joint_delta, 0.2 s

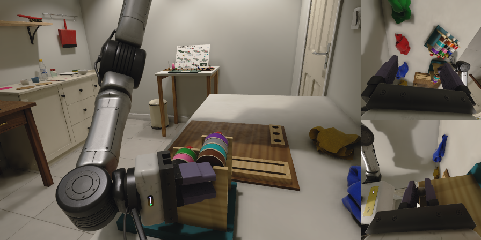R joints 18 13 -34 56 110 -97 156, 370 -60 145, -47 88 0, 0 0 -100, 20. L joints 56 15 -41 79 45 -115 39, 606 136 402, 0 0 -100, 0 -100 0, 94. Torso joints 586. Base. Camera 654 6 356, -88 -31 -35, -32 95 -6

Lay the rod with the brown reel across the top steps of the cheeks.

R505495498480497497487512
